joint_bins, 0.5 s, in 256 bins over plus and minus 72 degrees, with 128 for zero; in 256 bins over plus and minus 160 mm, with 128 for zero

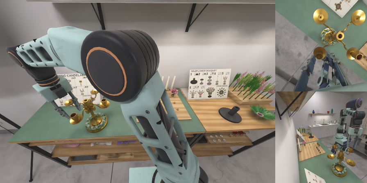R joints -50 25 12 77 -6 77 8, 316 454 298, 2 0 -100, 82 -58 2, 48. Torso joints 391. Base. Camera 5 132 677, 77 -3 -64, -4 -100 0

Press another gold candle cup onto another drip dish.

140 122 119 129 132 131 139 89 128 128 128 128
